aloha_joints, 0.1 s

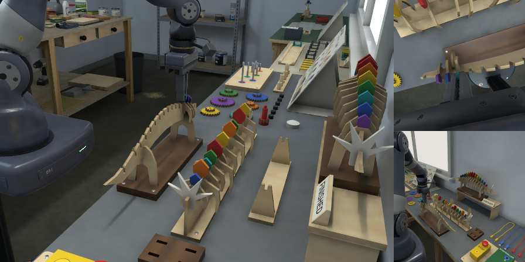R joints -43 29 95 0 56 43, 361 285 157, 0 0 -100, 0 -100 0, 5. Torso joints 505. Base. Camera 721 -600 491, -30 86 -42, 94 35 4
[-0.757, 0.509, 1.653, -0.003, 0.979, 0.755, 0.04, 0.505, 0.000, 0.000, 0.000]

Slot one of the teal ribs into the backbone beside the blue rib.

[-0.757, 0.510, 1.653, -0.003, 0.977, 0.755, 0.00, 0.505, 0.000, 0.000, 0.000]
